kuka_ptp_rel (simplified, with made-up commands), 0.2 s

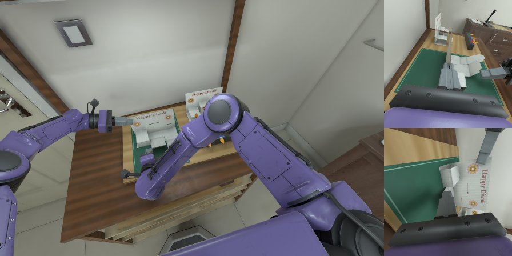R joints 99 -12 47 98 1 97 17, 506 75 70, 90 3 -43, 42 2 91, 0. L joints 93 23 36 44 57 -87 87, 648 138 133, 4 -94 -34, -100 -4 0, 0. Torso joints 756. Base. Head -15 51. Camera 123 -19 666, 61 -16 -78, -26 -97 0

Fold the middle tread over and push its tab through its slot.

R: PTP_REL {A1 0.83, A2 3.49, A3 3.24, A4 -1.57, A5 3.64, A6 -4.86, A7 -3.70}
R: GRIP(0.2)
L: GRIP(0.0)
